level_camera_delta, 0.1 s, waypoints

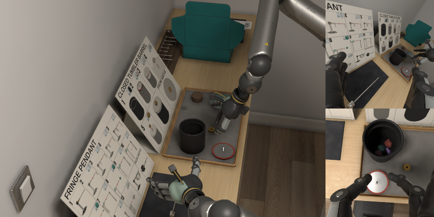R 166 1124 1250, -43 90 8, 10 -4 99, 31, tips 0 -25 145, 23 102 130, 0 23 146, -23 101 130. L 4 1006 915, -29 36 88, 86 -30 41, 126, tips 0 76 145, 23 -74 147, 0 -74 147, -23 -74 147. Base. Camera 1249, -2 64 77, 100 3 0

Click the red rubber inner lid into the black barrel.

R540552489500467504501t500501500i500500500m500500500r500501499 L499501500500500500500 B499500500
